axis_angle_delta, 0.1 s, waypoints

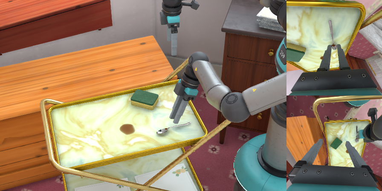R 408 -218 850, 0 0 -100, 0 100 0, 80. L 429 -34 661, 39 22 -89, -27 96 11, 20. Camera 656 1168 1847, -7 -75 -66, -99 13 -3

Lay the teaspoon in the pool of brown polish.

right position: 0.0 0.0 0.0
left position: 0.0 -0.1 0.0; rotation: -0.36 0.75 -0.56 0.4
